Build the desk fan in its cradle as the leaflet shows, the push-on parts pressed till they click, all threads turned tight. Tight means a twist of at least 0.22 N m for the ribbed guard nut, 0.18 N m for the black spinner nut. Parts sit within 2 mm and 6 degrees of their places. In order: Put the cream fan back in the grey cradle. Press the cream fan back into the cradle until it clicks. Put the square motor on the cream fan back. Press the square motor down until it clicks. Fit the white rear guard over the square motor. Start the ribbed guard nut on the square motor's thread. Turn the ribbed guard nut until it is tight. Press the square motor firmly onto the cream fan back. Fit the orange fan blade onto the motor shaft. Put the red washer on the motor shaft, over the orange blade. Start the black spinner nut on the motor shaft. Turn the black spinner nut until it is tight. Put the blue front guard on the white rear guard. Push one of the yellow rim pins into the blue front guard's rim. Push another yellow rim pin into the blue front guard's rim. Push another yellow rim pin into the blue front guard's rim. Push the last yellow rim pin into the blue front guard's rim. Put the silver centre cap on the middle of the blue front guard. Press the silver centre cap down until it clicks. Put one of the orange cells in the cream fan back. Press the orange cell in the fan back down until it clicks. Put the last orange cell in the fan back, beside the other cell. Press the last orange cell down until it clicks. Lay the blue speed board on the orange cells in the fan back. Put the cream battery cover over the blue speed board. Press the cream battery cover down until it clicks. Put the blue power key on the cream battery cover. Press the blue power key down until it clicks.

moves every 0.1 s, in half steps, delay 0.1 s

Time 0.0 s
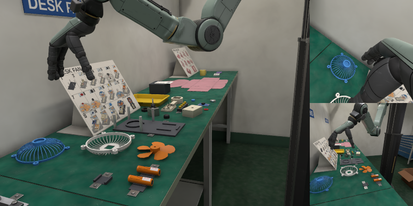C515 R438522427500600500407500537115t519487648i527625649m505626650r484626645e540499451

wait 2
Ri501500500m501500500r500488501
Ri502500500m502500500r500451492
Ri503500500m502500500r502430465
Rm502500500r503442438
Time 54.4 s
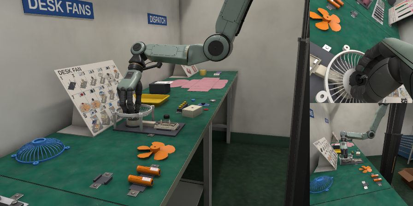C515 R474570495501600500433500426034t520528649i531581650m508582649r487552567e566512486

R502502501502578501500
R502502501502572501500
R500502500501568503500
R500502500502564501500
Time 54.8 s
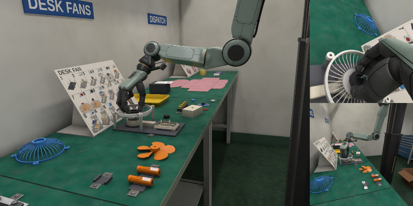C515 R474570495500600500404500470034t521528649i531581650m508582649r487552567e580516479

R502502501502560501500
R502502501502556501500
R500502500502554501500
R500502500502552501500
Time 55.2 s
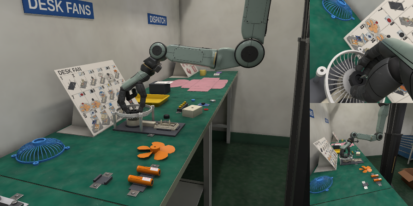C515 R474570495500600500401500513034t521528649i531581650m508582649r487552567e587517475

R500502500500552500500t500512498m499495499
R500502500500552500500
R500502500500552500500
R500502500500554500500
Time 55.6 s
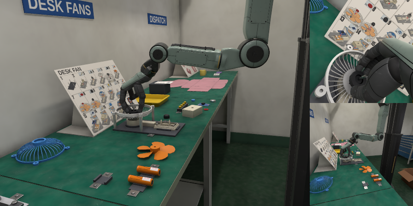C515 R474570495500600499411500546034t520528649i531581650m508582650r487552567e588517474

R502502501501556498500
R502502501501556498500
R500502500501558498500
R500502500501566498500
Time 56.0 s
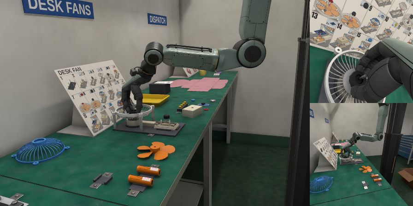C515 R474570495500600500439500579034t520528649i531581650m508582650r487552567e582516474

R500502500500570500500
R500502500500574500500
R500502500499580497500
R500502500499584497500
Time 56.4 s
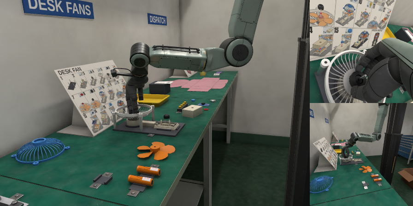C515 R474570495499600500500500600034t519528649i531581650m507582650r487552567e567514472

R500502500499586497500
R500502500499584497500
R500502500499556497500
hold
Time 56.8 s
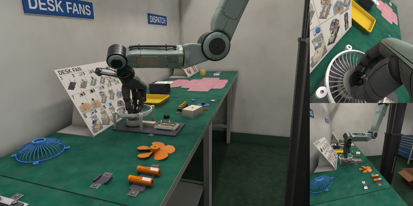C515 R474570495500600500547500588034t519528649i531581650m507582650r487552567e550507471

R502502501500502500500
hold
R500502500t502511498i499495499m500496499
R500502500498498499500t500504499i500498499m500499499
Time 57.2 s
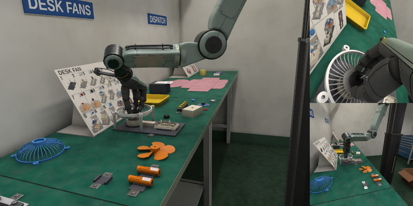C515 R474570495500600501548499588034t519528649i531581650m507581650r487552567e549507471

R499502502498496499500t499500500i500501500m500501500
Rt500499500
R500500500499496502500i500501500m500501500
R500500500499492502500t500499500i500501500m500501500
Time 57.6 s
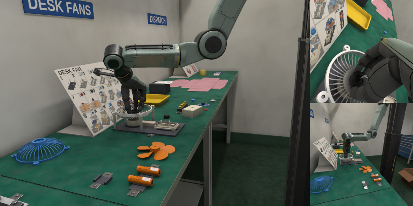C515 R474570496500600500546500589038t519526649i531582650m507583650r487552567e550507471

R500500500500486500500t500498500i500503500m500503500
R500500500500460500500t500496500i500506500m500505500r500499502
R500500500500428500500r500498506
R500500500502416501500t500499500r500499506
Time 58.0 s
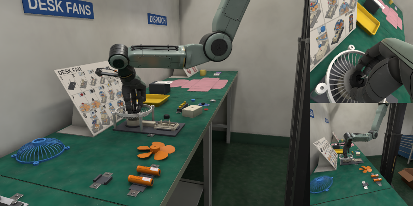C515 R474570495501600500509500600047t519522649i531588650m507588650r487550571e559511471

R500500500501416503500t500501500m501501500r500499507
R500500500499418502500t500502500r500499506
R499500502499422502500r500499505
R500500500501428503500r500499503
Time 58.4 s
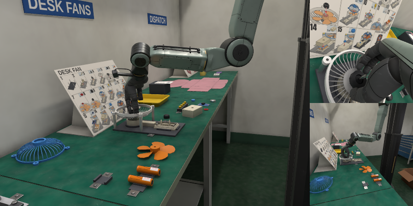C515 R474570496501600499456501590045t519524649i531588650m508588650r487549578e577516473

R500498500501432503500
R500498500501438503500
R500498500499444502500
R500500500499446502500
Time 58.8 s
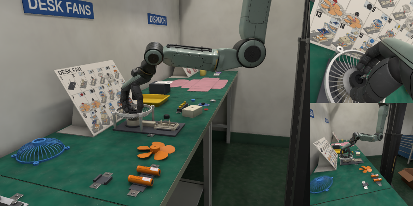C515 R474570495501600500420501560045t519524649i531588650m508588650r487548579e586517474

R497500501499446502500
R500500500499448502500
R500498500499448502500
R500500500499448502500
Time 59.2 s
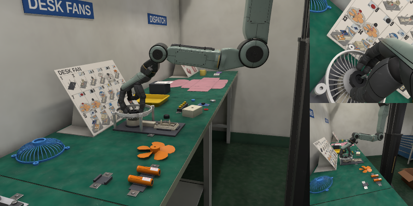C515 R474570495501600500403501523045t519524649i531588650m508588650r487548579e588517475

R499500502499448502500
R500500500500446500500
R500500500500446500500
R500500500498446499500
